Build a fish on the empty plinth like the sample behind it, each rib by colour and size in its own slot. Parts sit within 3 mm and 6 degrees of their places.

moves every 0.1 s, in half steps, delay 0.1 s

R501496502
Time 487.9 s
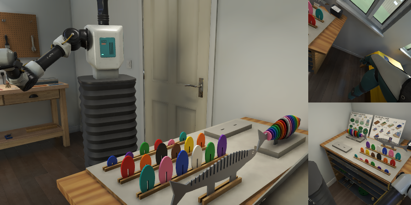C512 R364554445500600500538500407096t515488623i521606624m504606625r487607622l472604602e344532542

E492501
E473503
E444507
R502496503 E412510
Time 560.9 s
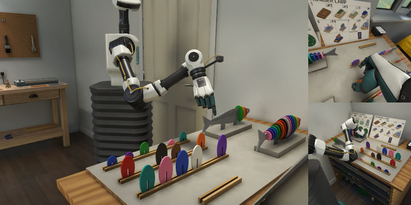C512 R557559486534593516483522404036t515512624i515582625m506543574r490540566l479539559e474547519

R420500385508538516500
R419500387505538516500
R419498387503536517500
R416500390498534516500
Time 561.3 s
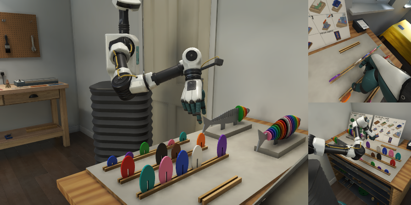C512 R540560462527595513456525414036t515512624i515582625m506543574r490540566l479539559e467534509

R413500395494532515500
R411500398488530513500
R407500400485528511500
R400502406479524509500
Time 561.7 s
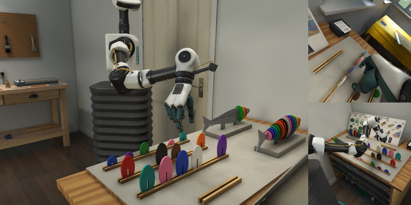C512 R522561439520598504435516426036t515512624i515582625m506543574r490540566l479539559e466528506

R398504412475522507500
R408510426476518502500
R419516439476514500500
R436532456480510498500
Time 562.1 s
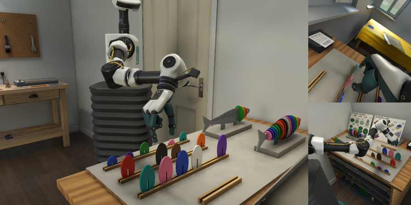C512 R502563420516598486424503435036t515512624i515582625m506543574r490540566l479539559e454519502

R452554470485506497500
R471560486491504499500
R487550498
R496528505497500500500
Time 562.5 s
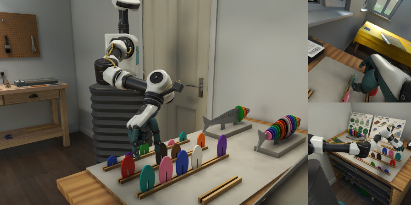C512 R494574413517596477422499438036t515512624i515582625m506543574r490540566l479539559e453524504

hold
hold
R498494506
hold
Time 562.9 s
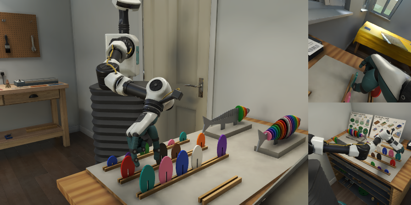C512 R494577413517596476422498438036t515512624i515582625m506543574r490540566l479539559e453525504

hold
hold
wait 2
R497494508
hold
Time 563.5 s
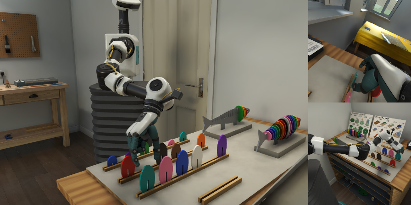C512 R494577413517596476422498438036t515512624i515582625m506543574r490540566l479539559e452525504

hold
hold
R499514504
R499534504
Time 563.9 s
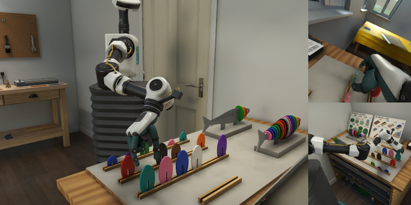C512 R494577413517596476422498438036t515512624i515582625m506543574r490540566l479539559e453526505

R501542506
R501534506t500505500i500495500
R501526506
R498518506i500495500
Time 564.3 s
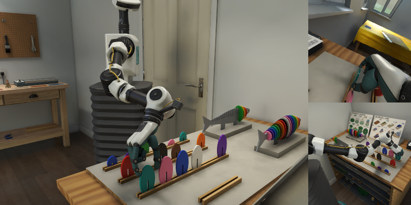C512 R494586413517596476422498438031t515515625i515578625m506543574r490540566l479539559e457533508

Rt500504500i500495500
Rt500502500i500496500
R499498504t501506499i501492499m500500498r500500498l500500499
Rt500511498i501488498m500500497r500500497l501500497
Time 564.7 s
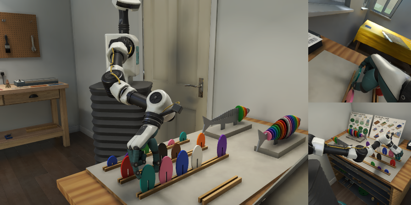C512 R494587413517596476422498438030t515516625i515577626m506543574r490540566l479539559e458534508

R499498504m500500497
Rt500513498i501488498m500500497r500500497
Rm500500497r500500497l501500497
R498486503m500500497
R498466503m500500497r500500497
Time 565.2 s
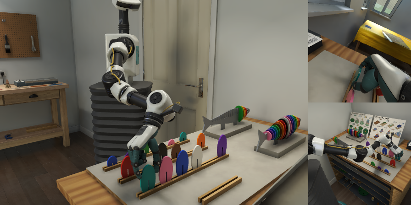C512 R494587413517596476422498438029t515516624i515576625m506544569r490540561l479539555e458534508

R498432503m500500497r500501497l500500498
R496400505
R509386511502498501500m500500497r500501498l500501498
R531390525504496505500
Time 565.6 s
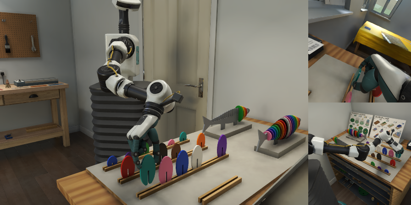C512 R494573413516596475422497438029t515516624i515576625m506544566r490540558l479539553e451519502

R546418536506494509500m500501498r500501498l500501499
R553450539506494512500
R558474539506492512500
R561482542507492510500m500501499r499501499l500501499
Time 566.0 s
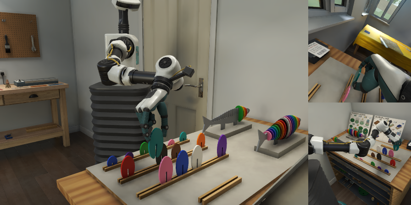C512 R503558419512597480424495435029t515516624i515576625m506544563r490541557l479540552e462526505

R571482552509490511500
R593484570511484513500
R610484587511478513500
R612482594510474510500
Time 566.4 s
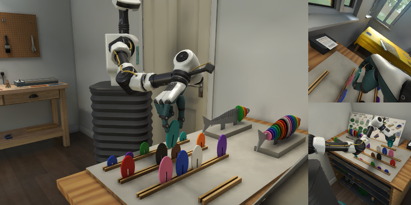C512 R520556431505599487432494427029t515516624i515576625m506545563r490542556l478541551e483533513

R606482596508472506500
R599484599507470500500
R594484605507466497500
R588484610506464495500
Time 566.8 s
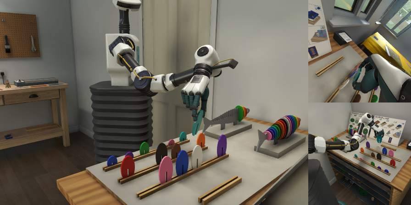C512 R542553451504600494448497415029t515516624i515576625m506545563r490542556l478541551e496538523

R583482614504462491500
R582484619503460490500
R577484619501460488500
R573484622499458487500
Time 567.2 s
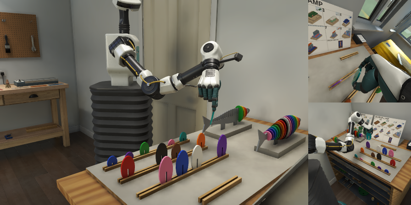C512 R560550474510599498473501404029t515516624i515576625m506545563r490542556l478541551e502545534

R570484625501456486500
R566484624501458486500
R565484626498458486500
R563484627497458488500
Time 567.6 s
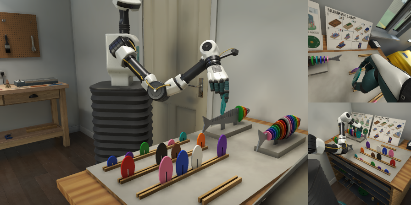C512 R575547500520598502504501400029t515516624i515576625m506545563r490542556l478541551e508551550

R563484627497458488500
R563482627498458489500
R565482626499460492500
R566484624499462494500
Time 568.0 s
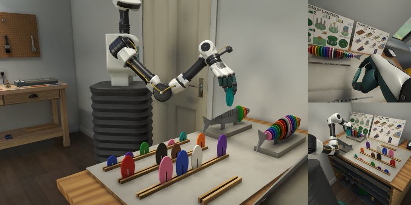C512 R589544526526596507533498406029t515516624i515576625m506545563r490542556l478541551e515553570

R567486622499464494500
R564490616501468496500
R559510602501472498500
R551540584502478501500
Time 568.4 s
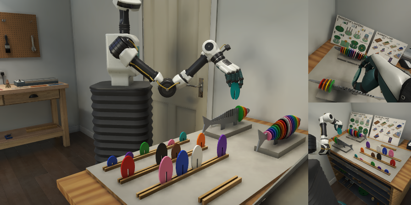C512 R603543551526596513555496417029t515516624i515576625m506545563r490542556l478541551e519549586

R533568556502486501500
R516584529503492500500
R503578510
R498560503
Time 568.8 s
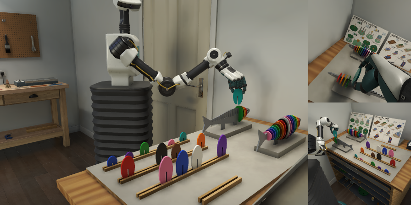C512 R610557560524596516563498422029t515516624i515576625m506545563r490542556l478541551e515553591

R498534503
R498512503
hold
hold
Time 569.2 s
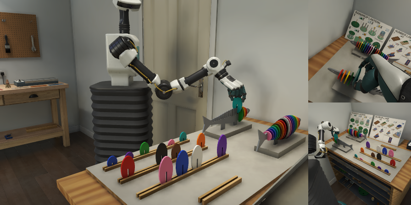C512 R610564560524596516563497422029t515516624i515576625m506545563r490542556l478541551e513555591

hold
hold
R497498500
R498498499
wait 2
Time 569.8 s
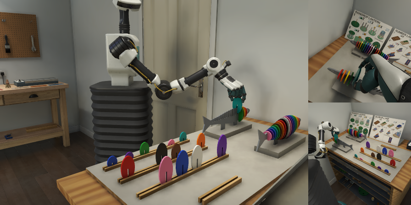C512 R610564560524596516563497422029t515516624i515576625m506545563r490542556l478541551e513555590

hold
R499498502
R497500500502502497500
R497504500
R497506500504502498500
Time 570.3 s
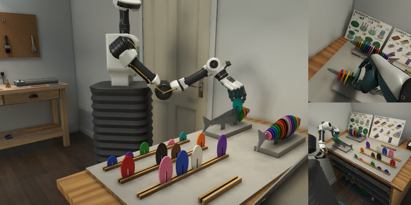C512 R610565560526595517562498421029t515516624i515576625m506545563r490542556l478541551e513556590

R499506502
R499508502500500500500
R498508503
R498508503
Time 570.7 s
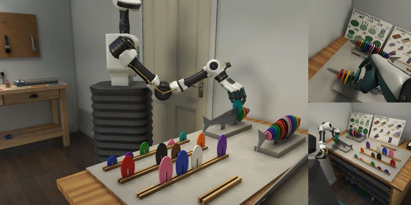C512 R610567560526595518562498421029t515516624i515576625m506545563r490542556l478541551e512557590

R498508503
R499508502t502512498r500501500
R499506502
R499506502
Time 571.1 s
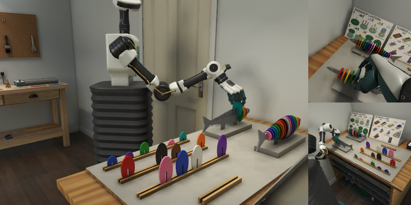C512 R610570560526595518562498421029t515516624i515576625m506545563r490542556l478541551e511557590

R498508503
R498508503
R498508503
R499508502
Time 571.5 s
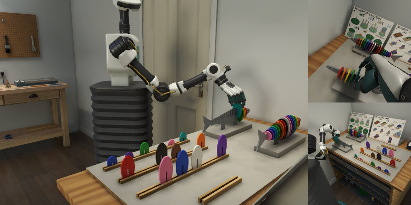C512 R610572560526595518562498421029t515517624i515576625m506545563r490543556l478541551e510558590

R499508502
R499508502
R498508503
R498508503
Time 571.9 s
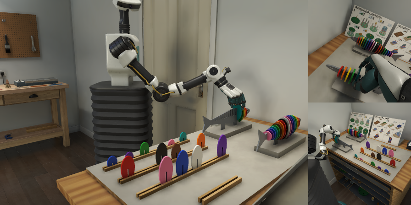C512 R610574560526595518562498421029t515516624i515576625m506545563r490543556l478541551e510559590

R499506504
R500506503
R499508502
R499508502
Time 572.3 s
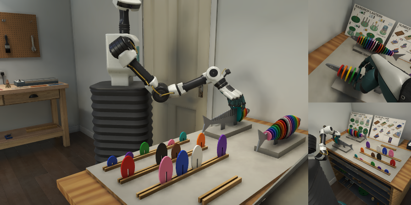C512 R610577560526595518562498421029t515516624i515576625m506545563r490543556l478541551e509559590

R498506503
hold
hold
hold
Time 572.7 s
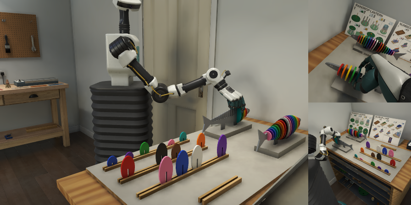C512 R610578560526595518562498421029t515516624i515576625m506545563r490543556l478541551e509560590

Rt500506499i501494499
R499494502t501500500i500499500
Rt500498500i500502500
R499490502t500496500i500504500
R498472503t500495500i500506500m500499503r500499502l500499501
